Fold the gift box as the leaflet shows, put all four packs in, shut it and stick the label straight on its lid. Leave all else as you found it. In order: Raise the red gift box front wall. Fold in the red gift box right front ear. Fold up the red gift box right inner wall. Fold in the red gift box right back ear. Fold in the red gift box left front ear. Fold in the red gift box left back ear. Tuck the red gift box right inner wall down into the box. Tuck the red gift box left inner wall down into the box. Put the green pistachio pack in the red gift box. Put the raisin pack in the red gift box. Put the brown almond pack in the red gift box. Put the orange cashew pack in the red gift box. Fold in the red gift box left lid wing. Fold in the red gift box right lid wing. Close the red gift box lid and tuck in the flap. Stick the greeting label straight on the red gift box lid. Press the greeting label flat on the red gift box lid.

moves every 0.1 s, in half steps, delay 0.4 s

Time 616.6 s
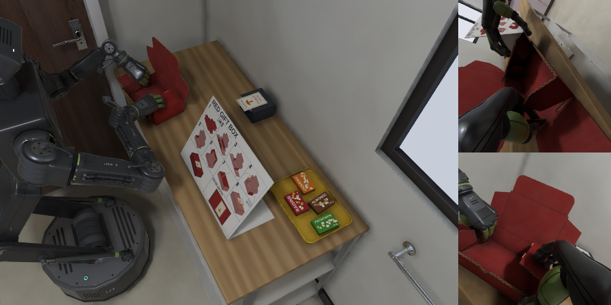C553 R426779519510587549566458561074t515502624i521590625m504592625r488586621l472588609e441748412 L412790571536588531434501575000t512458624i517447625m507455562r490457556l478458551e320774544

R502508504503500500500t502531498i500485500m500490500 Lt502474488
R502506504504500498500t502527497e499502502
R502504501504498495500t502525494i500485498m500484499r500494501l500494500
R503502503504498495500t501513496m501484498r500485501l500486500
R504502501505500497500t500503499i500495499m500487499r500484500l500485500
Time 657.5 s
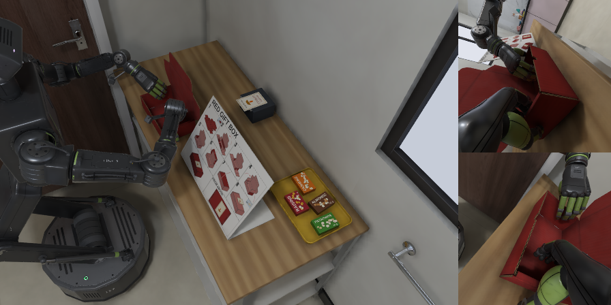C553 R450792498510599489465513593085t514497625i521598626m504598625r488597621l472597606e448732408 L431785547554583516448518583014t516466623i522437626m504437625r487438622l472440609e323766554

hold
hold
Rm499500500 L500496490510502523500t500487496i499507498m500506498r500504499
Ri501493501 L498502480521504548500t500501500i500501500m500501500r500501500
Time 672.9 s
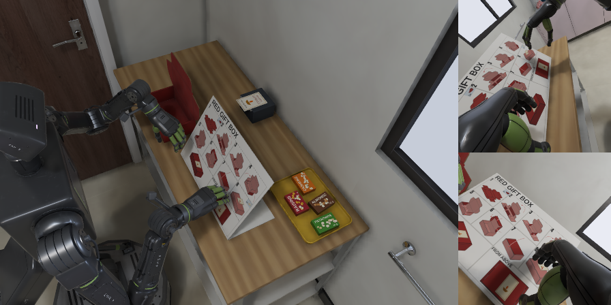C553 R496762387535589530567453558066t515506624i521587625m504587625r488588621l473590609e438783311 L456762451505600497416506554066t515494625i521413625m504413625r487412621l473413609e381765480

B503429501
B503430500
B503431500
B503432500
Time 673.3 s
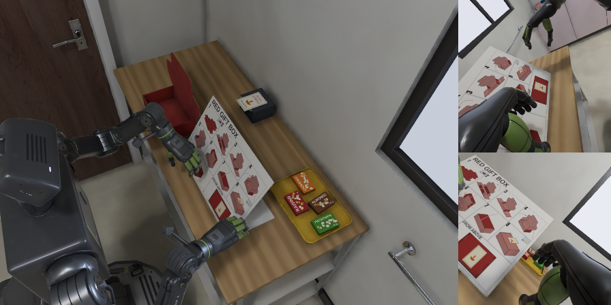C553 R511762360535589530567453558066t515506624i521587625m504587625r488588621l473590609e453783284 L470762424505600497416506554066t515494625i521413625m504413625r487412621l473413609e395765453

R497498500 B503434500
B503436500
B503438500
B503440500
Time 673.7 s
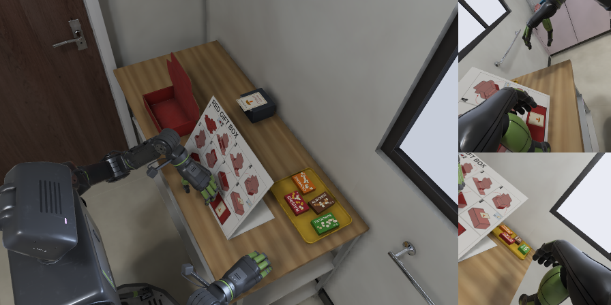C553 R525762333535588531567453558066t515506624i521587625m504587625r488588621l473590609e467783257 L485762397505600497416505554066t515494625i521413625m504413625r487412621l473413609e410765426

B503444500
B503447501
B502451501
B502455500
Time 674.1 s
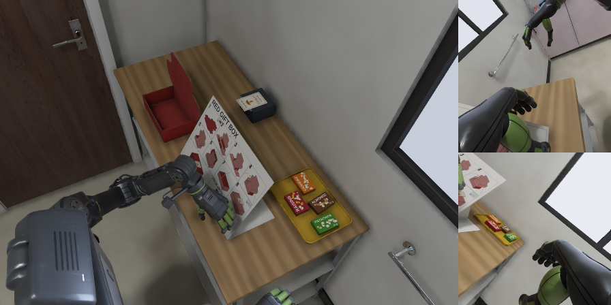C553 R539762309535589531567453558066t515506624i521587625m504587625r488588621l473590609e481783232 L498762372505600497416505554066t515494625i521413625m504413625r487412621l473413609e423765402

B502459500
B501463500
B501467500
B501472500
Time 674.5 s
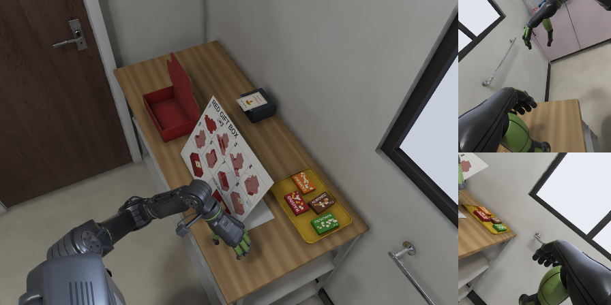C553 R549762289535588531567453558066t515506624i521587625m504587625r488588621l473590609e491783213 L508762353505600497416505554066t515494625i521413625m504413625r487412621l473413609e433765383

B501477500
B501482500
B501487500
B500492500
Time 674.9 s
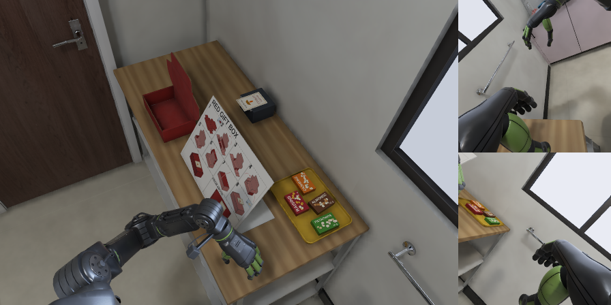C553 R556762276535588531567453558066t515506624i521587625m504587625r488588621l473590609e498783200 L515762340505600497416505554066t515494625i521413625m504413625r487412621l473413609e440765369

hold
hold
hold
hold
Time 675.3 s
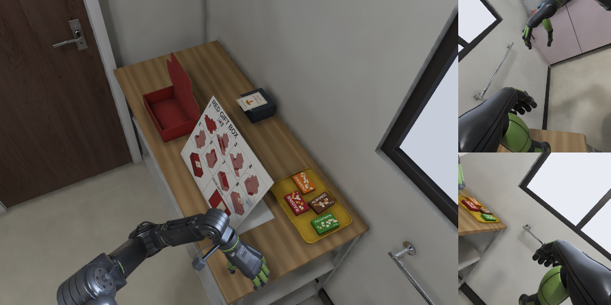C553 R559762271535589531567453558066t515506624i521587625m504587625r488588621l473590609e501783195 L518762334504600497416505554066t515494625i521413625m504413625r487412621l473413609e443765364

hold
hold
Re492506514
Re478514531
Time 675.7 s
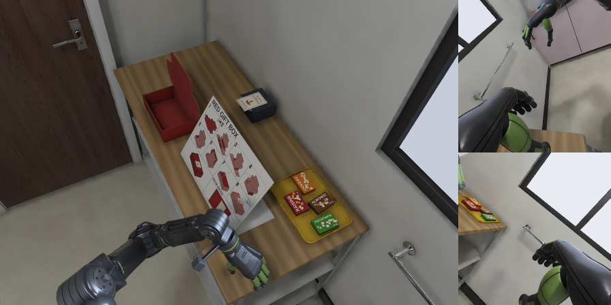C553 R559762271535589531567453558066t515506624i521587625m504587625r488588621l473590609e501783195 L518762335505600497416506553066t515494625i521413625m504413625r487412621l473413609e443765364

R497496500e469518545
Re467516550
Re477510535
hold
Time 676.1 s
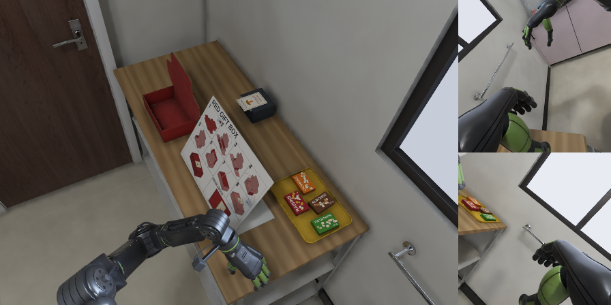C553 R559762271535588531567453558066t515506624i521587625m504587625r488588621l473590609e499784198 L518762335505600497416506554066t515494625i521413625m504413625r487412621l473413609e443765364

hold
R500498497
B502497504
B507491512
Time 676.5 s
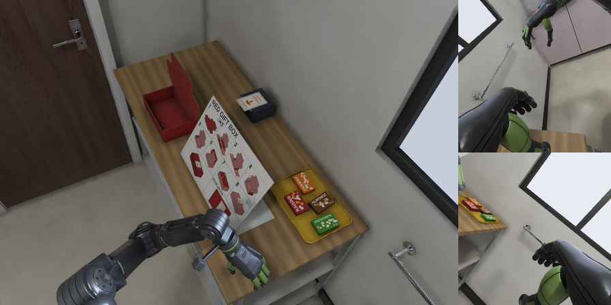C553 R559762271535589530567454558066t515506624i521587625m504587625r488588621l473590609e494787205 L518762335505600497416506553066t515494625i521413625m504413625r487412621l473413609e443765364

B514484522
B520477531
B525471539
B530466547
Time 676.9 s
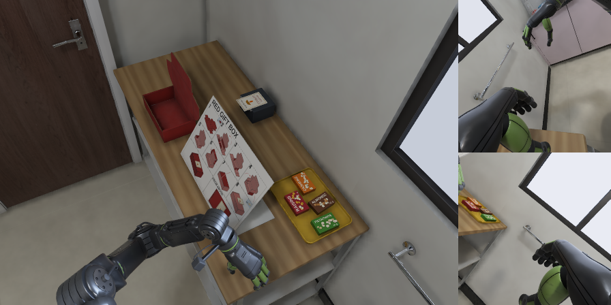C553 R559762272535589531566454559066t515506624i521587625m504587625r488588621l473590609e497787205 L518762335505600497415506552066t515494625i521413625m504413625r487412621l473413609e443765363

B534461554
B538457560
B541454564
B544451568
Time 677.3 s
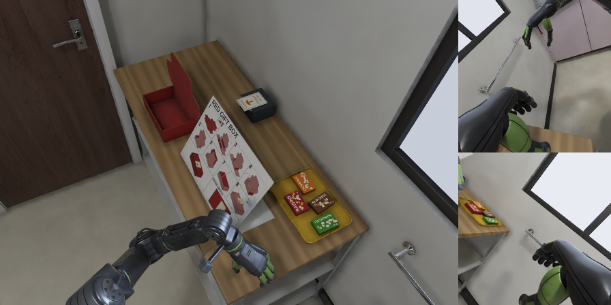C553 R572762279531589535559454566066t515506624i521587625m504587625r488588621l473590609e517786205 L523762337505600498409506542066t515494625i521413625m504413625r487412621l473413609e446765357

B546450570
B547449571
B547449571
B545450570
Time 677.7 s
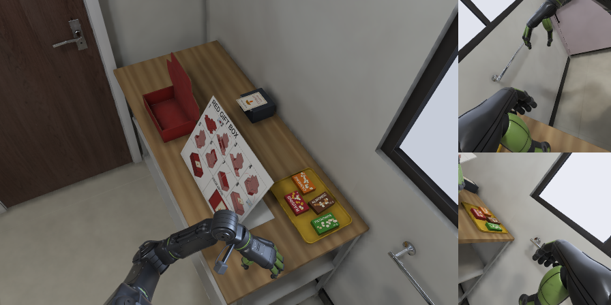C553 R590762295523589540545454576066t515506624i521587625m504587625r488588621l473590609e551786212 L531762342506600499403506524066t515494625i521413625m504413625r487412621l473413609e451765346

B543453567
B541455563
B538458558
B533462553
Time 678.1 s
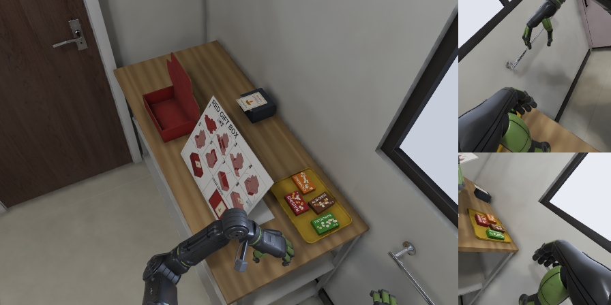C553 R607762317514589544528454584066t515506624i521587625m504587625r488588621l473590609e586786227 L540762350505600500400505502066t515494625i521413625m504413625r487412621l473413609e460765337

B529468545
B524473537
B518479529
B511486520
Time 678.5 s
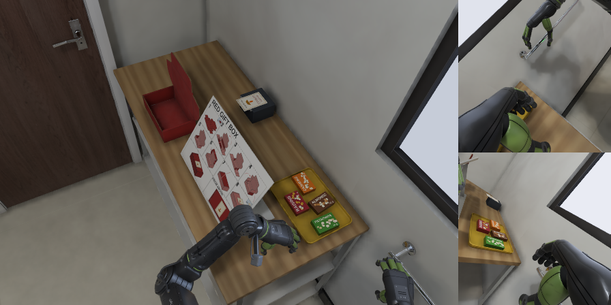C553 R617762338506589546512454588066t515506624i521587625m504587625r488588621l473590609e612786245 L545762358505600501401505484066t515494625i521413625m504413625r487412621l473413609e468765330

B506492510
hold
hold
hold
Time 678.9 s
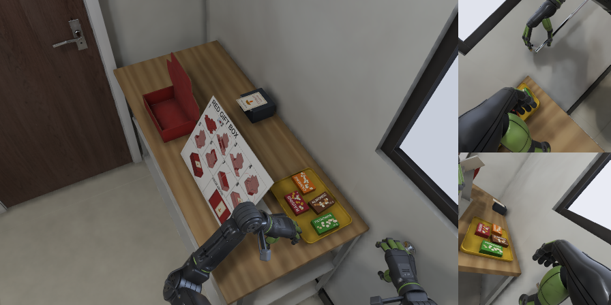C553 R621762349501589546504454589066t515506624i521587625m504587625r488588621l473590609e624787256 L546762362505600501403505475066t515494625i521413625m504413625r487412621l473413609e473765327

hold
hold
hold
hold
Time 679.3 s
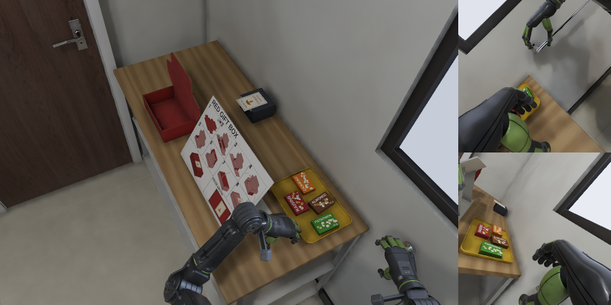C553 R620762349501589546503454589066t515506624i521587625m504587625r488588621l473590609e625787257 L546762362505600501403506475066t515494625i521413625m504413625r487412621l473413609e474765327

hold
L522502508500476500500
L547508518500452500500
L558510521502444501500
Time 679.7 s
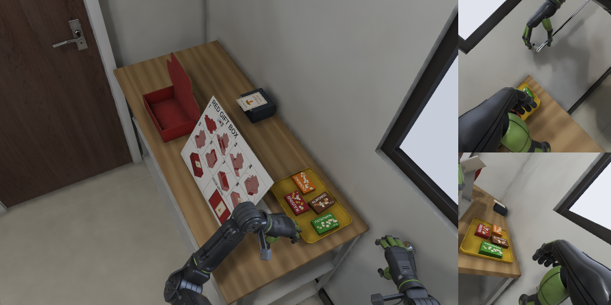C553 R620762349501589546503454589066t515506624i521587625m504587625r488588621l473590609e625786257 L546762363505600501403506475066t515494625i521413625m504413625r487412621l473413609e474765327

L558510521502444501500
L556510520500444500500
L555508521500444500500
L555508521502444501500
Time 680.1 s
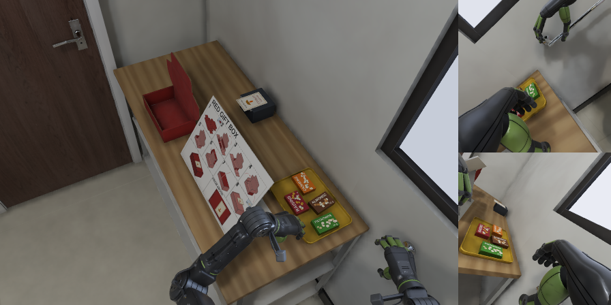C553 R620762349502589546503454589066t515506624i521587625m504587625r488588621l473590609e625786257 L554764366505600502414505449066t515494625i521413625m504413625r487412621l473413609e481767329

L555510521502444501500
L555512527502444501500e566486517
L556516532503444500500e552466534
L557520538503442500500e551452541
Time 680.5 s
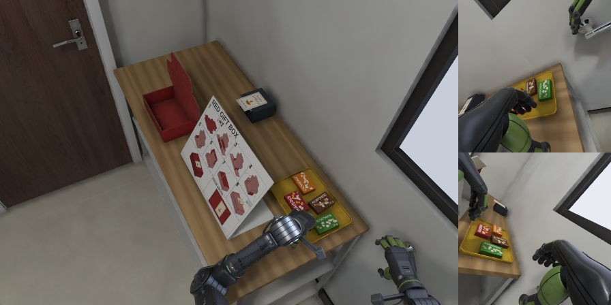C553 R620762349501589546503454589066t515506624i521587625m504587625r488588621l473590609e625786257 L566766371503600503443505418066t515494625i521413625m504413625r487412621l473413609e496769331

L556522542500442500500e561448536
L556520545500444500500e580456518
L557522544501444498500e593464503
L559522542501446498500e593452503
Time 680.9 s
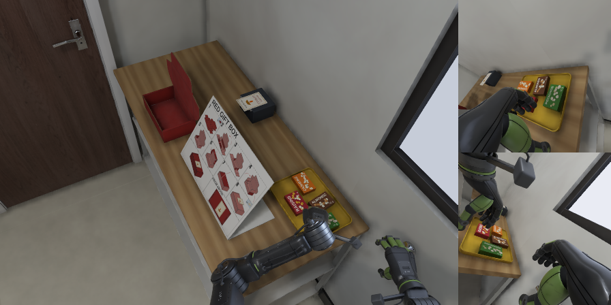C553 R621762349501589546503454589066t515506624i521587625m504587625r488588621l473590609e625787257 L579770378500600505483505402066t515494625i521413625m504413625r487412621l473413609e510763337

L554520538500450500500e587434506
L531512525500466500500e557452502
Le520482501
L497500500501498498500
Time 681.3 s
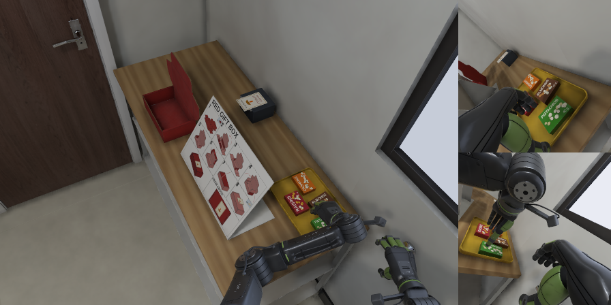C553 R621762349501589546503454589066t515506624i521587625m504587625r488588621l473590609e625786257 L592776388498600505525505403066t515494625i521413625m504413625r487412621l473413609e529752339

L496496499
L497500497r500502500l500499500
L489512501497500497500t500496500i500503500m500501500e488502506
L478526505493498497500t500498500i500501500l500499500e473502511
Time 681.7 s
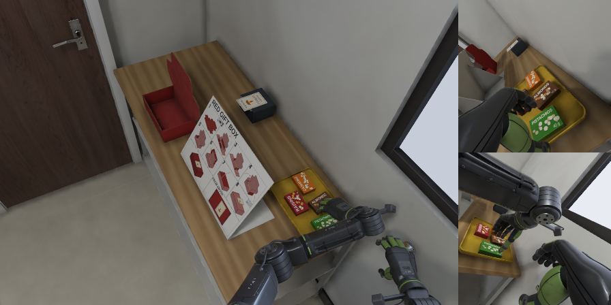C553 R621762349501589546503454589066t515506624i521587625m504587625r488588621l473590609e625786257 L597777391498600505539505408066t515494625i521413625m504413625r487412621l473413609e536746340

L471532505489498494500t500497500i500502500m500502500e467502515
L471532505489498494500t500501500i500499500m500501500e469502513
L483530502e478502508
L493526499t500501500e492502504
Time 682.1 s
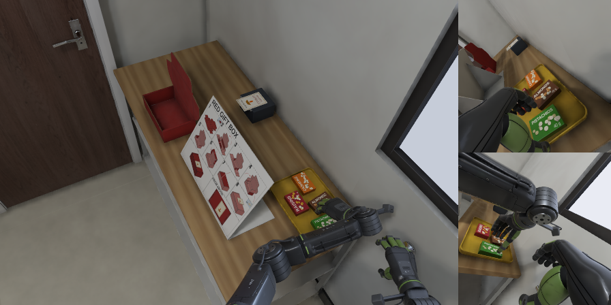C553 R621762349501589546503454589066t515506624i521587625m504587625r488588621l473590609e625786257 L595780392499600502540502408063t515492625i521415625m504413625r487414621l473412609e533746341

L498524499e496500502
L498522499e497500500
L498514499
hold
